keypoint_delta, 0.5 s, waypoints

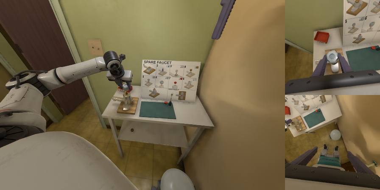R 185 10 152, 0 100 0, 79 0 -62, 128. L -113 346 548, 6 85 53, 99 0 -13, 45. Base. Head 38 37. Camera 515, 0 60 80, 100 0 0

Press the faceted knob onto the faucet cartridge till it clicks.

R500500500 L500512500487500501511500498 B500500500 E500500
